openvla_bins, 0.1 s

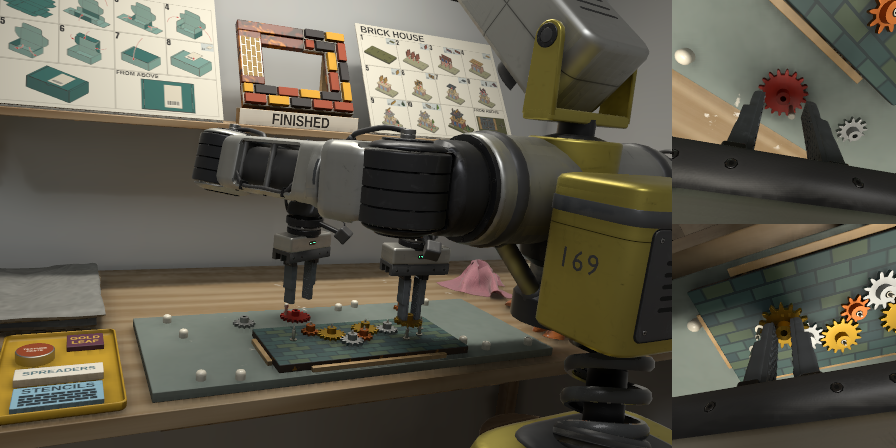R 128 155 1010, -8 98 18, -93 -1 -38, 14. L -71 135 1099, -9 98 18, -64 8 -76, 38. Base. Camera 404, 9 -98 -18

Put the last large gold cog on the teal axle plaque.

128 129 128 128 128 128 0 128 128 128 128 128 128 88 128 128 128
